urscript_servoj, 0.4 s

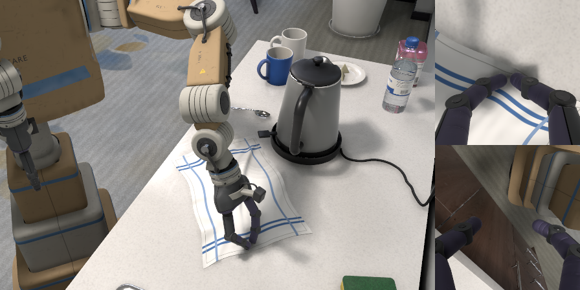R joints 125 -13 -107 100 -59 28 18, 284 11 1006, 0 0 -100, -99 -14 0, 59, tips 0 -38 146, 0 37 147. L joints 102 36 -120 73 -58 -8 -112, 564 400 926, 39 17 -90, 48 -88 4, 3, tips 0 11 146, 0 -8 146. Torso joints 520. Camera 1088 138 1690, -71 26 -65, 36 93 -2
servoj([2.1764, -0.2227, -1.8733, 1.7497, -1.0299, 0.4872, 0.3115]) # right
rq_move(136) # right
set_thumb([0.000, -0.038, 0.146]) # right
set_index([0.000, 0.037, 0.147]) # right
servoj([1.7723, 0.6214, -2.0917, 1.2724, -1.0097, -0.1311, -1.9581]) # left
rq_move(250) # left
set_thumb([0.000, 0.011, 0.146]) # left
set_index([0.000, -0.008, 0.146]) # left
set_torso([0.520])

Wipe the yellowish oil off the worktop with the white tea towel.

servoj([2.1982, -0.2319, -1.9000, 1.7531, -0.9901, 0.5009, -0.2268]) # right
rq_move(135) # right
set_thumb([0.000, -0.039, 0.146]) # right
servoj([1.7517, 0.5362, -2.0643, 1.3327, -0.9948, -0.1489, -1.9559]) # left
rq_move(221) # left
set_thumb([0.000, 0.024, 0.150]) # left
set_index([0.000, -0.009, 0.147]) # left
set_torso([0.521])
